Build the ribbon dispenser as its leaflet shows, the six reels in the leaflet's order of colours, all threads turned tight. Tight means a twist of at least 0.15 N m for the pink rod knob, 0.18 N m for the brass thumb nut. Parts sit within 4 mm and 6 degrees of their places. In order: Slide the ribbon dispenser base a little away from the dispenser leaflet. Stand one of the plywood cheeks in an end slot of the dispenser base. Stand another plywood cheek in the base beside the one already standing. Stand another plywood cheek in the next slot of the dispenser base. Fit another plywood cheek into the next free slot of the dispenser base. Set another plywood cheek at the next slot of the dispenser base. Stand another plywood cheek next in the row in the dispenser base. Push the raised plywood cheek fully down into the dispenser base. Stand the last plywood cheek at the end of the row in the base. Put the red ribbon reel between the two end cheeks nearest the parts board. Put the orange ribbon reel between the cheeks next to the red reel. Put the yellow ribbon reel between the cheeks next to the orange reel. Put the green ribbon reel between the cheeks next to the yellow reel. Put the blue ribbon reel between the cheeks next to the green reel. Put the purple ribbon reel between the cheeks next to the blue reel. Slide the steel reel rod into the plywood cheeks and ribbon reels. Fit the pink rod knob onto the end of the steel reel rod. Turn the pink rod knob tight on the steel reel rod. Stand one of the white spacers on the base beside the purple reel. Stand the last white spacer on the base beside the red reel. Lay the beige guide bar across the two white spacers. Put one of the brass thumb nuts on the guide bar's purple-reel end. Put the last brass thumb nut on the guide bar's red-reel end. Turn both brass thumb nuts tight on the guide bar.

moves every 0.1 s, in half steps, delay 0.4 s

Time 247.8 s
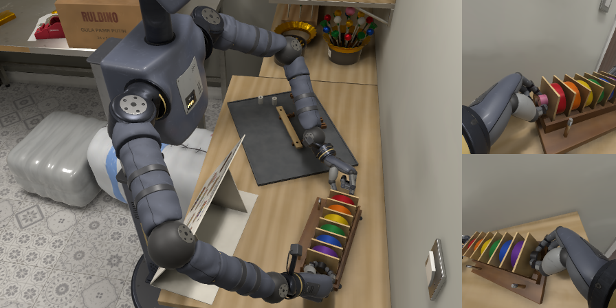C544 R556773419522557579591518462010t517529624i516564625m506545563r490543556l478542551e469686380 L583774483494566425413534536009t518469624i517434626m507457566r490460558l479461553e546705589

hold
Lt497481494m500499500r499499499l500499499
Lt498488497i502515496
R498506502498500500500 L504502501t499498500i500503500m500500501r500500501l500500501
L506502501503500507500t500501500i500499500m500501500r501501501l500501501
R498508502 L508502500510500524500t500502500i500498500
R498508502500500502500 L509500496518500544500t499503499i500497499
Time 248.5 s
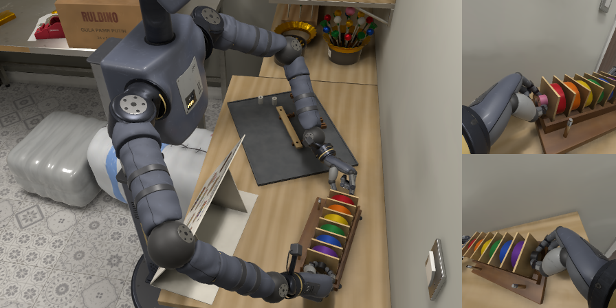C544 R556773419522557579591517462010t517529624i515564625m506545563r490543556l478542551e469686380 L582773482494565425413534536009t517469624i515435626m507455563r490458556l478458551e546705589

L509500494525502562500t499505500i500496500m500500502r500500501l501500501
L509500494529502571500t498497501i501506500m500501512r499501509l501502508
L511498496530500569500t499493499i502510498m500500510r499501508l501502507
Rt500523492 L513498498528500558500t499498500i500505499m499500508r499500507l500501506e526452440
